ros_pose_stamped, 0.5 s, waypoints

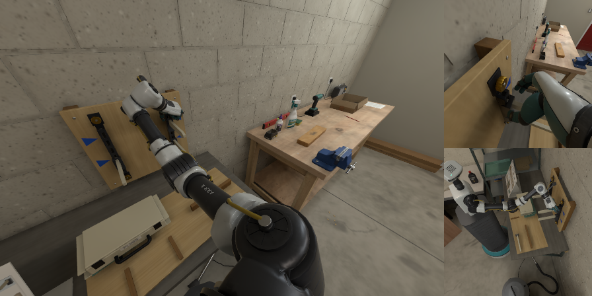R 604 -553 398, 50 -19 -84, -37 -93 -1, 51, tips 15 13 124, 24 79 126, 6 79 125, -10 40 62, -21 39 56. Base. Head -60 36. Camera 38 -81 707, 40 -71 -58, -87 -50 0
pose: {position: {x: 0.6044, y: -0.5526, z: 0.3976}, orientation: {x: 0.942, y: -0.184, z: 0.275, w: 0.049}}
gripper: {position: 0.0506}
thumb: {thumb_x: 0.0154, thumb_y: 0.0134, thumb_z: 0.1241}
index: {index_x: 0.0236, index_y: 0.0789, index_z: 0.1256}
middle: {middle_x: 0.0063, middle_y: 0.0792, middle_z: 0.1254}
ring: {ring_x: -0.0096, ring_y: 0.0402, ring_z: 0.0617}
little: {little_x: -0.0212, little_y: 0.0392, little_z: 0.0561}
base: {forward: 0.0000, left: 0.0000, turn_left: 0.000}
head: {pan: -1.053, tilt: 0.620}

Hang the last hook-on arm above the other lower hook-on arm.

pose: {position: {x: 0.5617, y: -0.6040, z: 0.3919}, orientation: {x: 0.962, y: 0.003, z: 0.257, w: -0.088}}
gripper: {position: 0.0486}
thumb: {thumb_x: 0.0154, thumb_y: 0.0150, thumb_z: 0.1240}
index: {index_x: 0.0236, index_y: 0.0793, index_z: 0.1251}
middle: {middle_x: 0.0063, middle_y: 0.0786, middle_z: 0.1253}
ring: {ring_x: -0.0096, ring_y: 0.0403, ring_z: 0.0655}
little: {little_x: -0.0212, little_y: 0.0395, little_z: 0.0593}
head: {pan: -1.050, tilt: 0.620}
